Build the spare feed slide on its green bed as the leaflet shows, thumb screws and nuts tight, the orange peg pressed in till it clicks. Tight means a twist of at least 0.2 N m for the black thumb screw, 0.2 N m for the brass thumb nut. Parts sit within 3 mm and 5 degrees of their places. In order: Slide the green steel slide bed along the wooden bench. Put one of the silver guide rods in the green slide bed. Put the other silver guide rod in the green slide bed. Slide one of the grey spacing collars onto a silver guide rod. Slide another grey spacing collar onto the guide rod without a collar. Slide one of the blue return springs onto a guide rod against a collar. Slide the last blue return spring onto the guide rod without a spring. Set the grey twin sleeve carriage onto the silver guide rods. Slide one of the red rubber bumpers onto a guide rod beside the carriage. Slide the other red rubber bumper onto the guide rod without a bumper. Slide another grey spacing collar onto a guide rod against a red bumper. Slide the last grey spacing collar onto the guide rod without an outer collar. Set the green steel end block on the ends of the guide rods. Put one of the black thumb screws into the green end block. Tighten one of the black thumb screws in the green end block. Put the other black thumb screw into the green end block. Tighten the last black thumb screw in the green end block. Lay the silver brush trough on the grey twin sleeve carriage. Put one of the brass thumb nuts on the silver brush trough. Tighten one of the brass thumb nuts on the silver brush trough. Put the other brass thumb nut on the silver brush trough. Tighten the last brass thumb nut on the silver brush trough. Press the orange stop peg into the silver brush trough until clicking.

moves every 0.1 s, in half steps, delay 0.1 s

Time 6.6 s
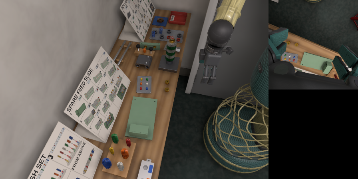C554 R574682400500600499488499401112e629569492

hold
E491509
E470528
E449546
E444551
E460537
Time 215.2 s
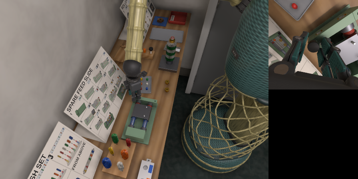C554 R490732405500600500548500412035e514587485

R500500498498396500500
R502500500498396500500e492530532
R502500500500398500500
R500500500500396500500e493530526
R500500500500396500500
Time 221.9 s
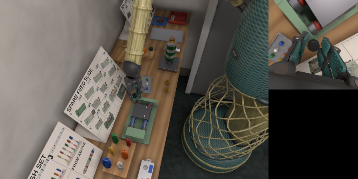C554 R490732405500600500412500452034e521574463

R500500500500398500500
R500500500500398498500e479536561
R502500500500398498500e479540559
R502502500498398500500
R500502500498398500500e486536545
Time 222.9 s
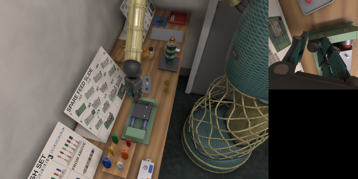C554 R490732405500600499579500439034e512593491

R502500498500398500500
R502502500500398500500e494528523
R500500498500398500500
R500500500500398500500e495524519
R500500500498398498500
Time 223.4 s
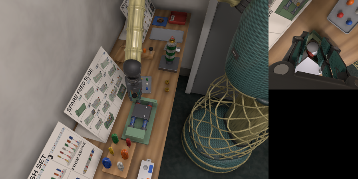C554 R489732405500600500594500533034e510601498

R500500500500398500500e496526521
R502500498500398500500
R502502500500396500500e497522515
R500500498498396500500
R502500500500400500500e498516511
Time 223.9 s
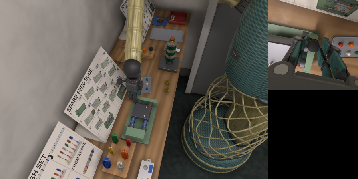C554 R489732405500600500524500597034e509607503

R502500500500410500500
R500500500500444500500
hold
R500498500500498500500
R500500500500500500479
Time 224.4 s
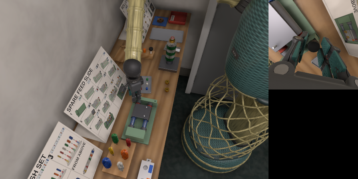C554 R490733405500600499461500592034e509609504

R500500498
hold
hold
R502498498500508500500
R502498498500544500500e500500502
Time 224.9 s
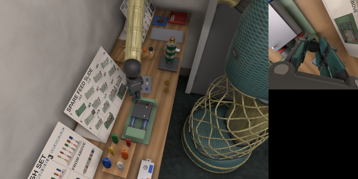C554 R489733405500600500461500592024e509609504

R502498498500582500500
R502498498500598500500e502484489
R502498498500600500500
R502498500500600500500e502484489
R502498500500600500500
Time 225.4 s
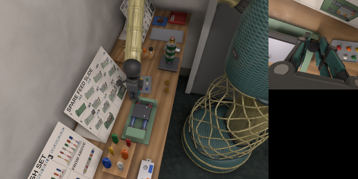C554 R489733405500600499531501595024e509606502

R502498500500600500500e503480485
R502498500500600500500
R502498500502600500500e505476481
R502498500502600500500e503482483
R502498500502600500500
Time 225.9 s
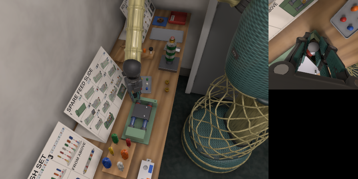C554 R489733405500600499596500529024e510601498

R502498502500600500500e506472477
R502498502500602500500
R502498502502604500500e507474472
R502498502502604500500
R502496502502604500500e512464465
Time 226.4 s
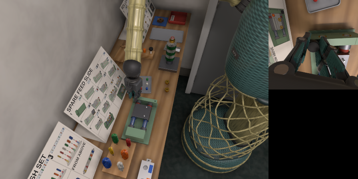C554 R489733405500600499577500436023e511594491

R502496502502606500500
R502496502500606500500e513466461
R502496502500604500500
R502496502500604500500
R502496500502606500500e520462445
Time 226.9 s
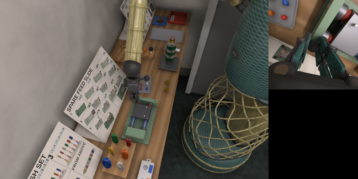C554 R489733405500600499487499401023e515584480

R502496500502608500500
R500496502500608500500
R500496502500608500500e525464436
R500496502502608500500
R500496502502606500500e530472431
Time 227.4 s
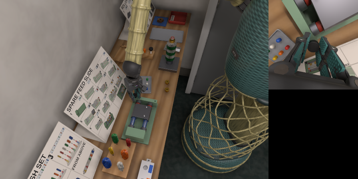C554 R490733405500600499409500458025e521575464

R500496502502586502500
R500498502502544502500
R498498502500514500500
hold
hold
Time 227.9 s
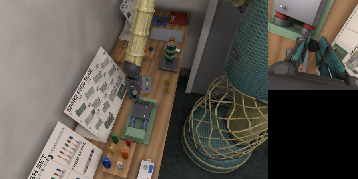C554 R490733405500600499401500516024e525570453

R500500500
hold
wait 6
R500500500500500500510
hold
hold
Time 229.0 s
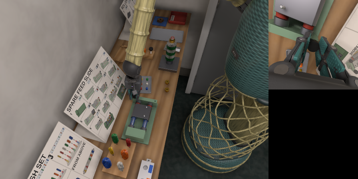C554 R490733405500600499401500517024e525570453

hold
hold
hold
R502482500e512484490
R499466504502496500513e523470492
R491456536502482502500e515468536
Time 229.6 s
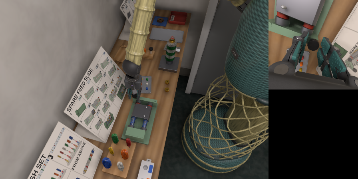C554 R490730405500600499401500517034e526569452

R481460573500468500500
R471468605500456498500
R470478620500450498500e491496636
R487486623500446500500e500500638
R509492624502446500500e511498632
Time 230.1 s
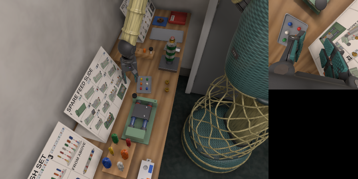C554 R483721430500600499402500479047e527563476

R526496625502448500500e520496625
R532498624500448500500e527496621
R534502624500446500500e534502624
R537500621502446500500e540506625
R551500617502448500500e549504617
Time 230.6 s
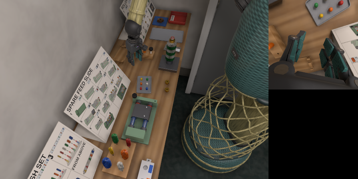C554 R491721465499600499426499433047e534563513

R564500610502448500500e557500609
R580498599502446498500
R588498587502448498500
R573500565502460500500e554492559
R551500543502474500500e538496540
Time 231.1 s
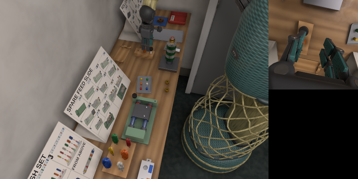C554 R511721493499600499467499406047e551563543

R524498522502488498500
R507498505
R500500498502500500500
hold
hold
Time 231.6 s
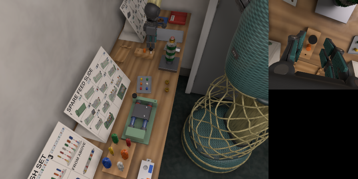C554 R515721497500600499476499403047e556562548

R498518500
R496538501
R496544501e464520480
R498540500e468522484
R502530500500500502500e475518488
